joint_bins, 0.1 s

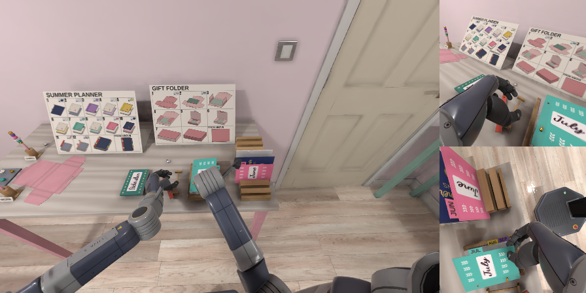R joints -54 24 25 92 -24 -98 167, 488 -11 71, 73 30 -62, -41 -53 -74, 6, tips 13 38 124, 24 58 126, 6 59 125, -10 43 56, -22 41 51. L joints 69 42 -116 104 -25 -54 134, 533 148 83, 60 -48 -65, -70 -70 -13, 29, tips 15 -25 124, 24 -69 125, 6 -69 125, -10 -40 66, -21 -39 59. Torso joints 601. Base. Camera 115 -5 665, 71 -6 -70, -8 -100 0

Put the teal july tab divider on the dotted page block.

128 126 127 132 127 122 126 37 128 128 128 128 128 128 128 128 128 128 127 129 128 129 130 128 128 128 128 128 128 128 78 128 128 128 128 128 128 128 128 128 128 128 128 128 128 128 128 128 128 128
